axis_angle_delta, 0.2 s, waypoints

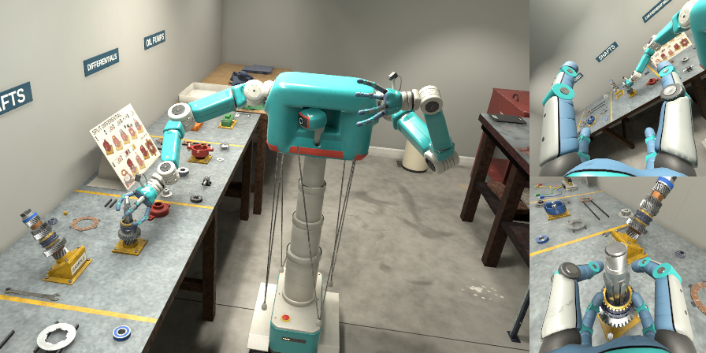R 566 -624 134, 77 -45 -45, -63 -45 -63, 58, tips 0 -34 123, 34 0 123, 0 38 123, -38 0 123. L 417 116 566, 2 -99 -14, -99 -4 12, 126, tips 0 73 123, 73 0 123, 0 -73 123, -73 0 123. Base. Camera 1845 -17 957, -90 -10 -43, -14 99 6

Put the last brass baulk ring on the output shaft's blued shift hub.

right position: 0.0 0.0 -0.4; rotation: -0.08 -0.13 -0.99 0.2; gripper: 4.3; thumb: 0.0 0.0 0.0; index: 0.0 0.0 0.0; middle: 0.0 -3.7 -1.6; ring: 3.7 0.0 -1.5
left position: 0.0 0.0 0.0
base: 0.0 0.0 0.0
